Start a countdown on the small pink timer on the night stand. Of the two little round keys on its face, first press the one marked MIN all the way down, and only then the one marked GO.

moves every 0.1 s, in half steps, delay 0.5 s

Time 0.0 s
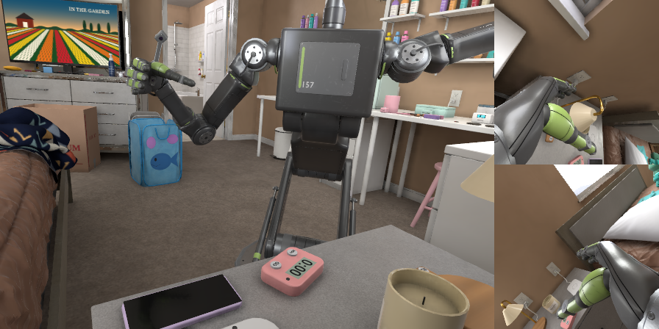C516 R458501411577515438440484421096t515488623i521606624m504606625r487607622l472604602e460545516 L613498369419516444442461572096t515512623i521394624m504394625r487393622l472396602e685453463

hold
Rt507504501i500503499m500501500
Rt537527501i501509496m500509499r500504499
Rt557557487i503525486m500522495r499513495l497504497
Rt548580466i505530479m500538483r497528485l494509493
Rt508585454i504526478m500534480r496530480l490516486
Rt485558465i503515485m501520484l491516485
Rt480528484i501505495m501508492r498509492l495507493
Rt489508497i499500500m500501499l498502497
Rt495494506i493477517m499474518r500489509l499498501
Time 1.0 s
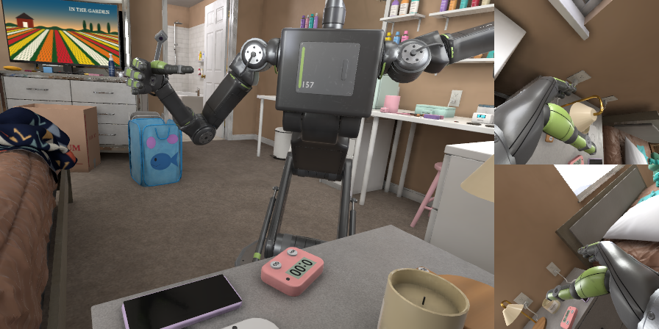C516 R458501411577515438440484421087t555515623i522616620m504618624r487612620l471605602e460545516 L613498369419516444442461572096t515512623i521394624m504394625r487393622l472396602e685453463

Rt492479512i491443526m499427520r502447521l502476513
Rt483465510i493423517m501402484r506409498l510438506
Rt472457500i498439503m503427453r507417457l515427475
Rt474465493m502469458r504456451l512452458
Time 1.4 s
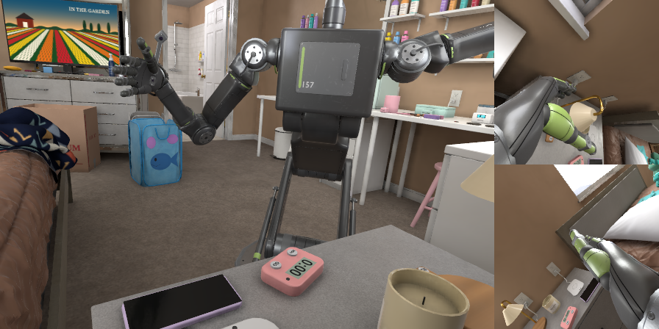C516 R458501411577515438440484421031t563599577i526639602m505652603r483643600l461620589e460545516 L613498369419516444442461572096t515512623i521394624m504394625r487393622l472396602e685453463

Rm501494483l507485468
Rt491491497m500499494l503499488
Rt497498498m500500496r500501495l501500495
R512504491502500506500t498498499i500498499l500501496
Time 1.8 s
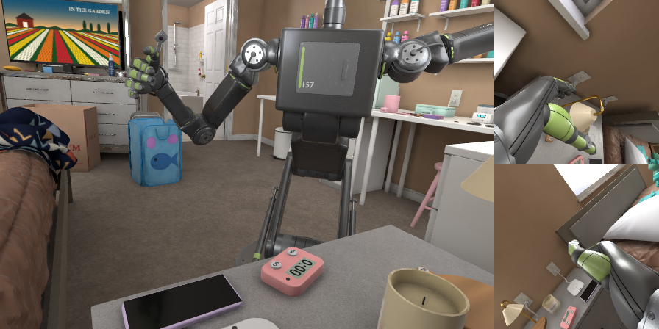C516 R458501411577515438440484421000t549581588i516581629m504574620r487583619l466586605e460545516 L613498369419516444442461572096t515512623i521394624m504394625r487393622l472396602e685453463

R531512477502498514500t498499499
R548520463502496524500
R562528453502494532500i500498500
R571530448503494534500
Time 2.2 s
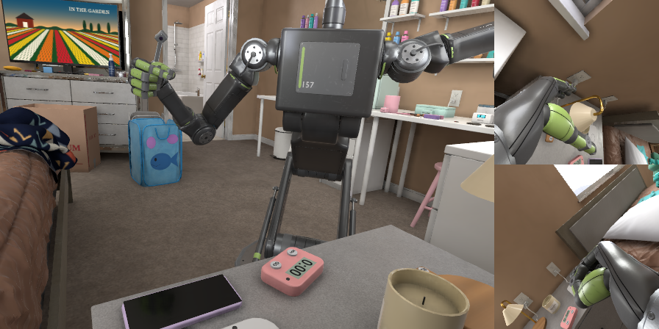C516 R458501412577515438440484422000t524546582i517550625m506544577r490539570l478538564e460545516 L613498369419516444442461572096t515512623i521394624m504394625r487393622l472396602e685453463

R573532448503496534500i500499500 L498498499
R572534450503496534500i500501500
R570536451503494536500
R570538451503494536500e520510441
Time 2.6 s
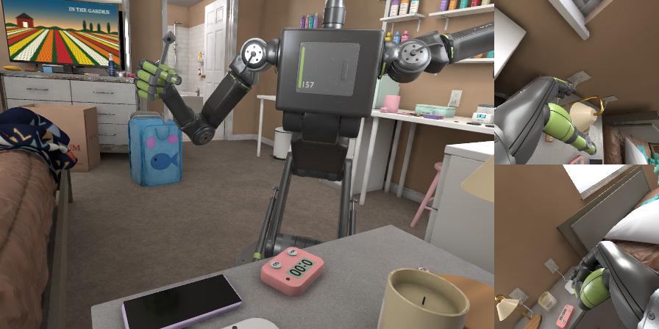C516 R465504407576523440443479420000t521545581i517548624m506544575r490541566l477539560e459544513 L613498369419516444442461572096t515512623i521394624m504394625r487393622l472396602e685453463

R570540451503496534500
R570542451503496534500
R568544453503494534500
R564546454503494534500
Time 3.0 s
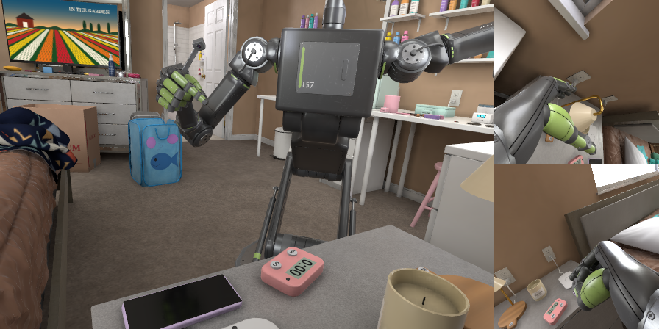C516 R480512396570544443454467418000t521544581i517547624m506544575r490541566l478539560e458544504 L613498369419516444442461572096t515512623i521394624m504394625r487393622l472396602e685453463

R564550454503496534500
R562554459503496534500
R560558461503494534500
R554564463501494535500
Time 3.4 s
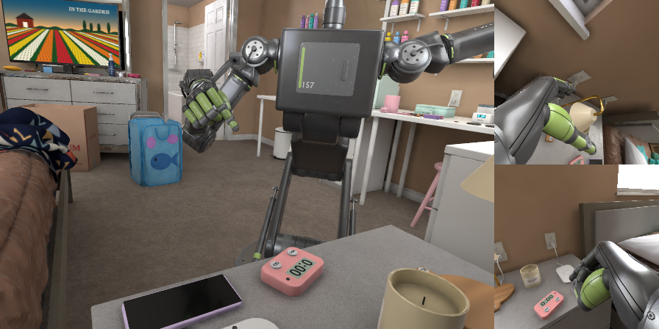C516 R495522385557563448467459415000t521544580i518546624m506544575r490541566l478539560e463546491 L613498369419516444442461572096t515512623i521394624m504394625r487393622l472396602e685453463

R547568467501496535500 L498498501
R539570475503496534500
R528566482503494534500
R516554492502494531500
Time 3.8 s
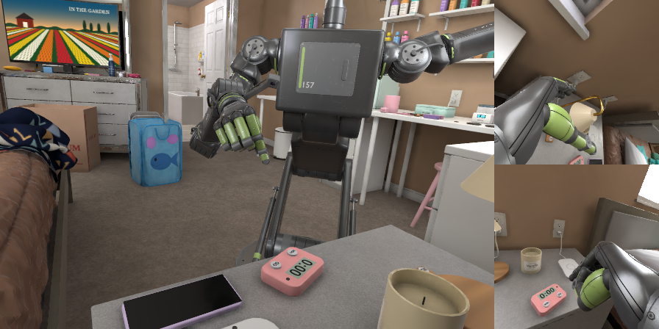C516 R509534375541577451483454413000t521544580i518546624m506544575r490541566l478539560e471548480 L613498369419516444442461572096t515512623i521394624m504394625r487393622l472396602e685453463

R509540496502496524500
R504524499502498514500
R501510502500500506500
R499500502
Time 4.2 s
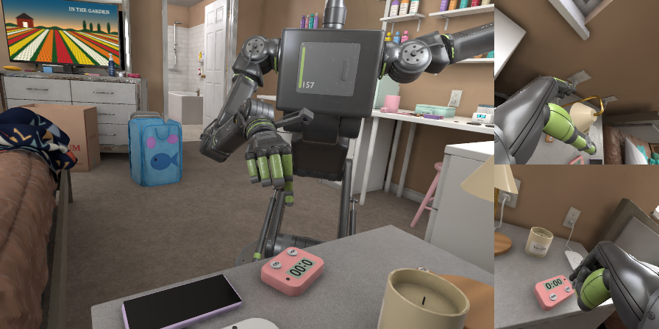C516 R520549367521587455499454411000t521544580i518546624m506544575r490541566l478539560e480549474 L613498369419516444442461572096t515512623i521394624m504394625r487393622l472396602e685453463

hold
hold
hold
hold
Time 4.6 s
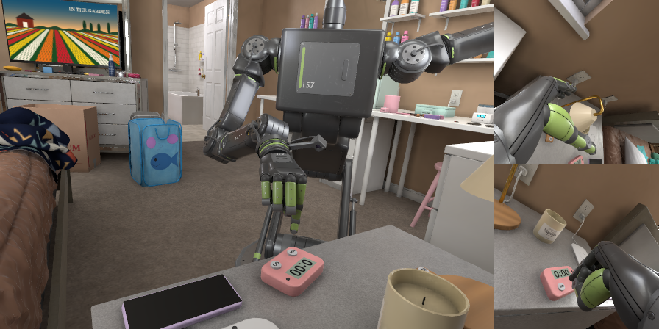C516 R522559366505590457510456411000t521544580i518546624m506544575r490541566l478539560e482549473 L613498369419516444442461572096t515512623i521394624m504394625r487393622l472396602e685453463

R498496501
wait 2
R498502501
R499514498
R501528496
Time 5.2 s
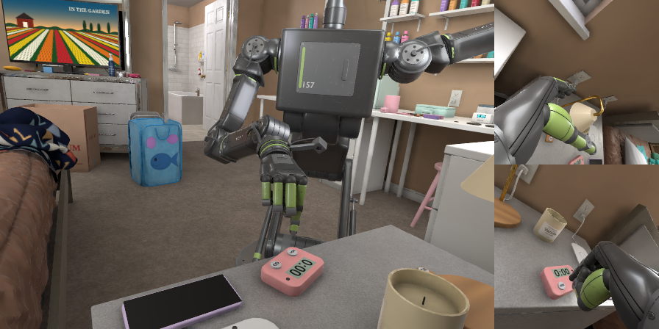C516 R522559366505590456510456411000t521544580i518546624m506544575r490541566l478539560e482549473 L613498369419516444442461572096t515512623i521394624m504394625r487393622l472396602e685453463

R501532496
R499528498
R498524501
R499518502
R499514502
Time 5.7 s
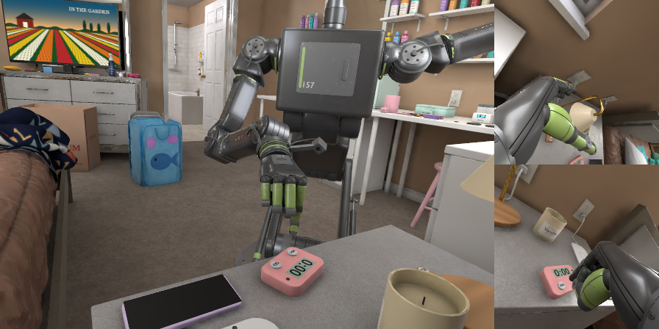C516 R522560366505590456510456411000t521544580i518546624m506544575r490541566l478539560e482549473 L613498369419516444442461572096t515512623i521394624m504394625r487393622l472396602e685453463

R498512501
R498512501
hold
Ri499503501
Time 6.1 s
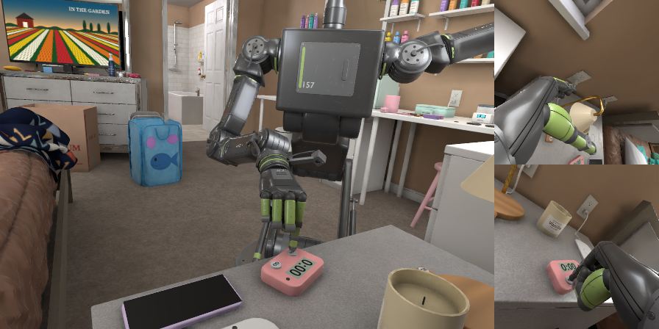C516 R522567365505590456510456411000t521544580i518546624m506544575r490541566l478539560e484550474 L613498369419516444442461572096t515512623i521394624m504394625r487393622l472396602e685453463

hold
R498510501
R498496501i499503501
R496480499
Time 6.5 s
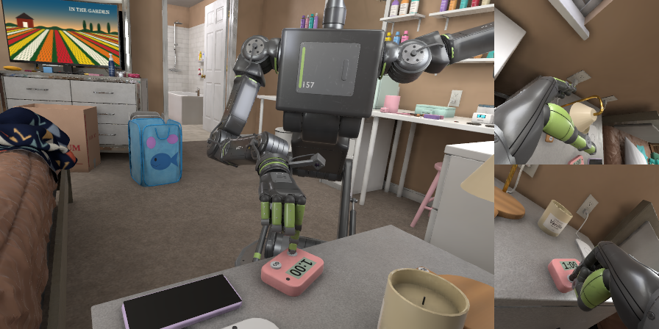C516 R522567365505589455510455411000t521544580i517546624m506544575r490541566l478539560e484551475 L613498369419516444442461572096t515512623i521394624m504394625r487393622l472396602e685453463

R491468488
R482468480i499500500
R473478470i500499500
R467492461
R470506464i500499500
R477518477
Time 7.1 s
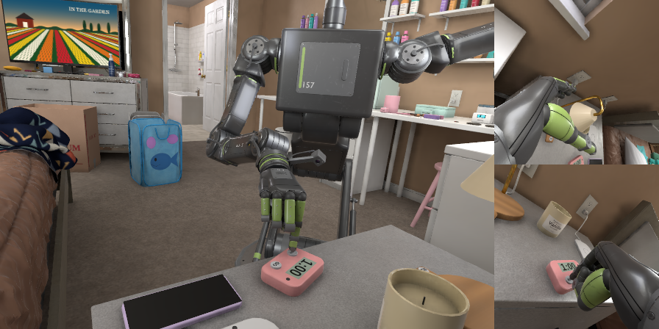C516 R522565365505590456510456411000t521544581i517549625m506544575r490541566l478539560e484550474 L613498369419516444442461572096t515512623i521394624m504394625r487393622l472396602e685453463

R489524488
R497524497
R501520502
R499516502
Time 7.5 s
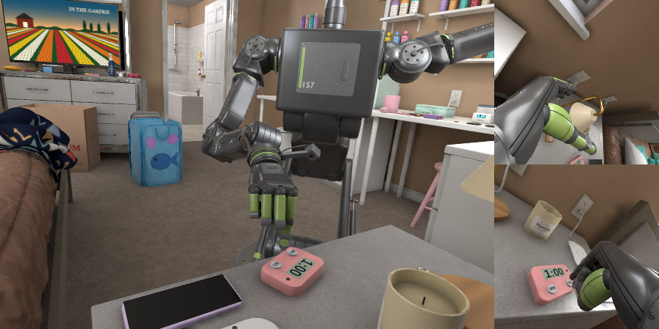C516 R516562358504590456510456411000t521544580i517548625m506544575r490541566l478539560e481546469 L613498369419516444442461572096t515512623i521394624m504394625r487393622l472396602e685453463

R498512501
hold
hold
R499488502
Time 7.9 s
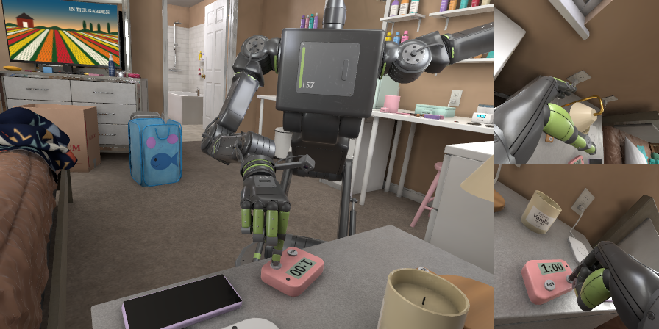C516 R514567355505590456510456411000t521544580i517547624m506544575r490541566l478539560e481546468 L613498369419516444442461572096t515512623i521394624m504394625r487393622l472396602e685453463

R498460507
R497430513i500501500
R496414524i500501500e473482493
R495414536
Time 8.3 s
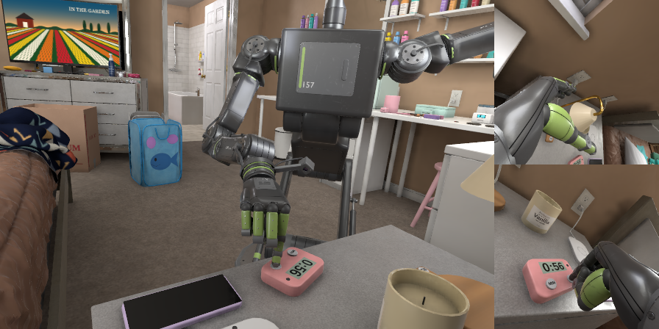C516 R514567355505589455510455411000t521544580i517547624m506544575r490541566l478539560e481546468 L613498369419516444442461572096t515512623i521394624m504394625r487393622l472396602e685453463

R493422545
R493440543i500502501
R493456537
R495478520
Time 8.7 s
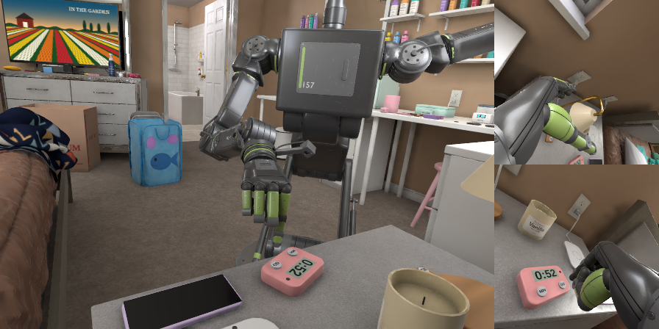C516 R514557357505590456510456411000t521544580i517547624m506544575r490541566l478539560e480545467 L613498368419516444442461572096t515512623i521394624m504394625r487393622l472396602e685453463

R500492506
hold
hold
hold
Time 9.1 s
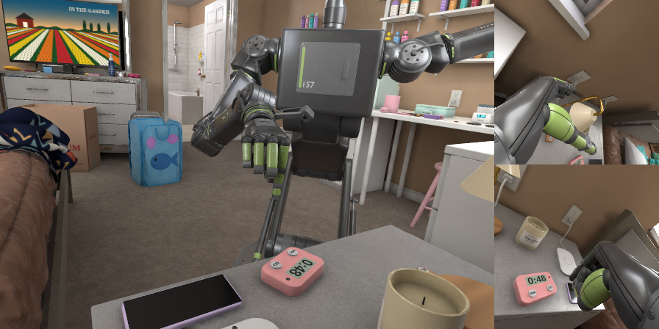C516 R513542366505590456510456411000t521544580i518547624m506544575r490541566l478539560e474543468 L613498369419516444442461572096t515512623i521394624m504394625r487393622l472396602e685453463

hold
hold
hold
hold
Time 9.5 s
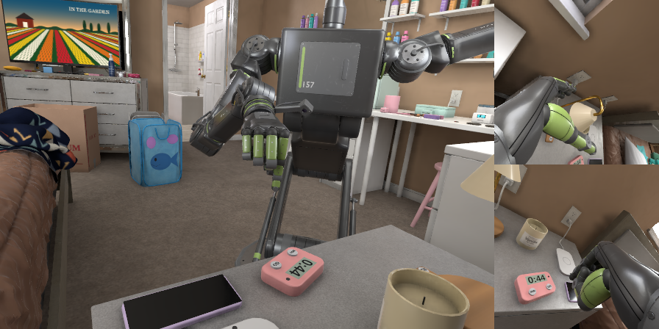C516 R513540368505590456510456411000t521544580i518548625m506544575r490541566l478539560e473542469 L613498368419516444442461572096t515512623i521394624m504394625r487393622l472396602e685453463

hold
hold
hold
hold
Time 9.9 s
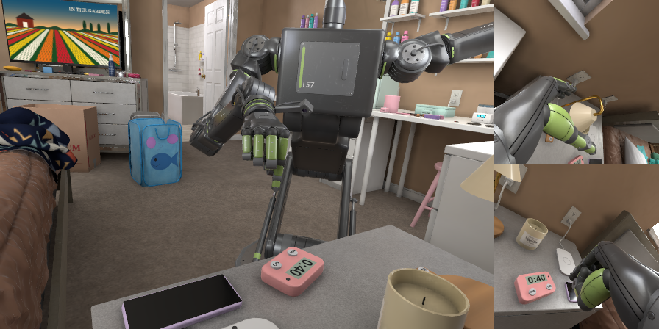C516 R513540368505590456510456411000t521544580i518548625m506544575r490541566l478539560e473542469 L613498369419516444442461572096t515512623i521394624m504394625r487393622l472396602e685453463

hold
hold
hold
hold
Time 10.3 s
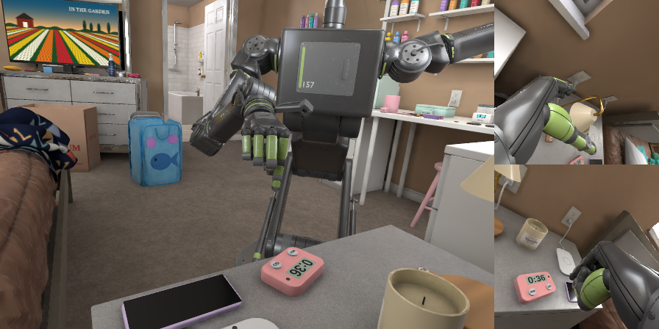C516 R513540368505590456510456411000t521544580i518548625m506544575r490541566l478539560e473542469 L613498369419516444442461572096t515512623i521394624m504394625r487393622l472396602e685453463

hold
hold
hold
hold
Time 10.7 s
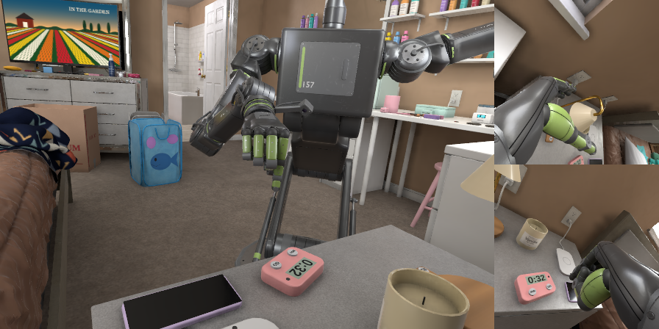C516 R513540368505590456510456411000t521544580i518548625m506544575r490541566l478539560e473542469 L613498369419516444442461572096t515512623i521394624m504394625r487393622l472396602e685453463

done
